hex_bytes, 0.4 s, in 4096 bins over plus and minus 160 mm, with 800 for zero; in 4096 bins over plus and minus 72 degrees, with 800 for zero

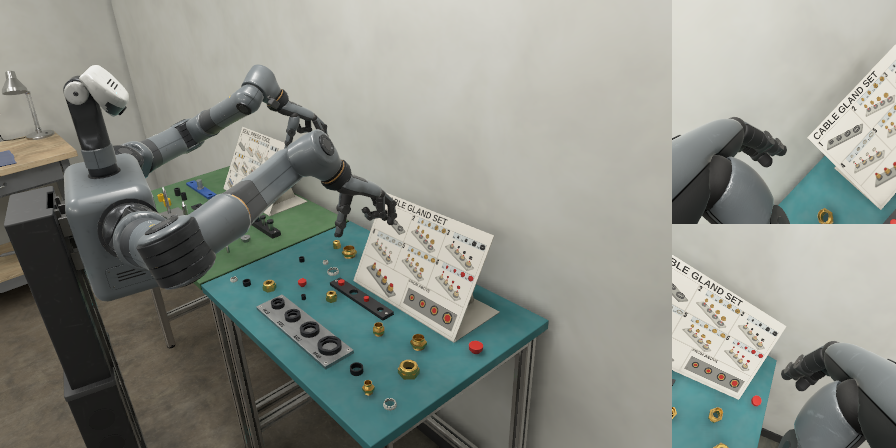R 12 539 1053, 0 100 0, 91 0 42, 96, tips 17 -13 122, 29 106 123, 6 107 125, -13 40 70. L -130 493 1490, 0 100 0, -90 0 -43, 96, tips 17 13 122, 29 -106 123, 6 -107 125, -13 -40 67. Base. Camera 959, -4 45 89, 100 9 0

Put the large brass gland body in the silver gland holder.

81586E83580080080018480087C8187F378D80D8007808007FE8017F77C17A58358008008001847FF7848187F387380D800880800800800800800800800
